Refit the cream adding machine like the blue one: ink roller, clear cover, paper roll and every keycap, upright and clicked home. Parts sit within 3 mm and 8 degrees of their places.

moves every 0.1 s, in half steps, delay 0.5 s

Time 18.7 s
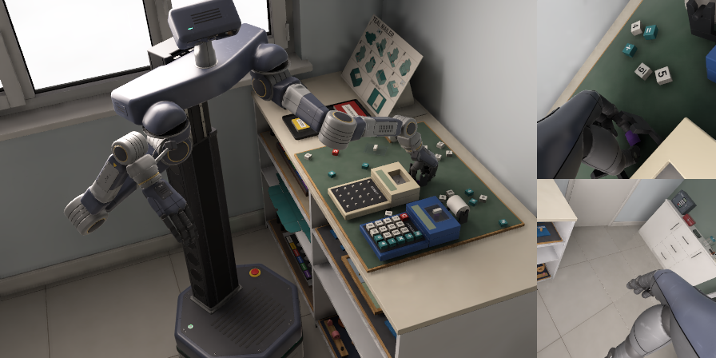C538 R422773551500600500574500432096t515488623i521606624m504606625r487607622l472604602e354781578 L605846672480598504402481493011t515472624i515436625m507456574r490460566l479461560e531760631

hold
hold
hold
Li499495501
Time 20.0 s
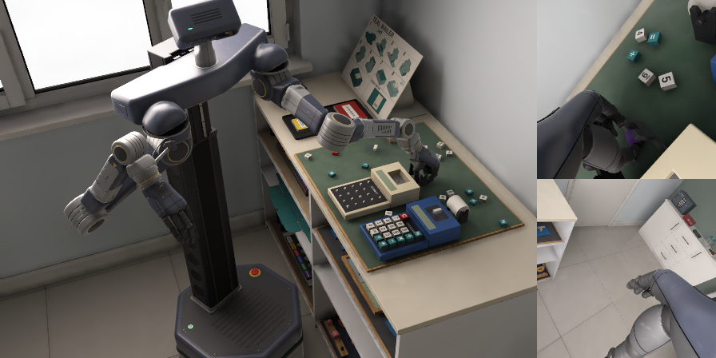C538 R422773551500600500574500432096t515488623i521606624m504606625r487607622l472604602e354781578 L608846672488599505401488494009t515470625i515437626m507456574r490460566l479461560e530762631

L504482502m500500497
L504476504m500500497r500500497l500500498e504482500
L504474502m500500497l500500498
L500472502m500500497r500499497l500500498
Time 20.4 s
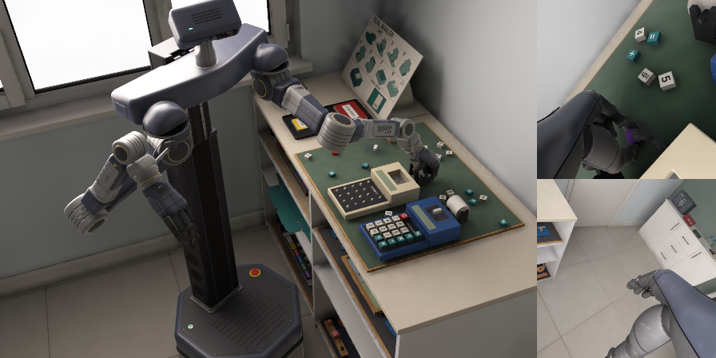C538 R422773551500600500574500432096t515488623i521606624m504606625r487607622l472604602e354781578 L607846672488599504401488494007t515469624i515438625m507456571r490460564l479461558e530762631

L498458504
L496442508500496500500m500500497r500499498l500499498
L491434520500490500500e494460492
L484438537500484500500e500460496
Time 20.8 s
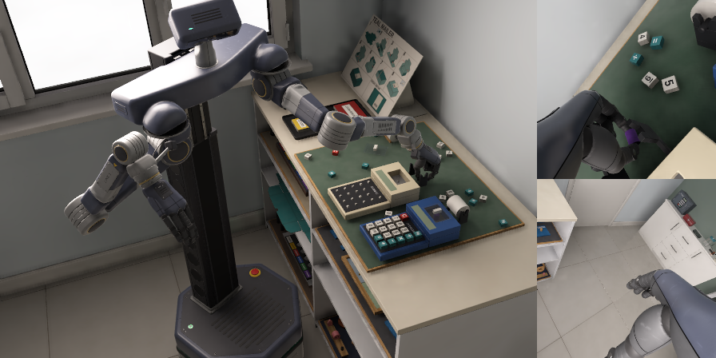C538 R422773551500600500574500432096t515488623i521606624m504606625r487607622l472604602e354781578 L608842673488599504401488494007t515468624i515438625m507456568r490460561l479460555e530760631

L476460553500478502500m500499499r499499499l500499499e502474502
L469488567500472502500e508496506
L469520573500468500500e512512509
L467544575500468500500r500499499e517526513
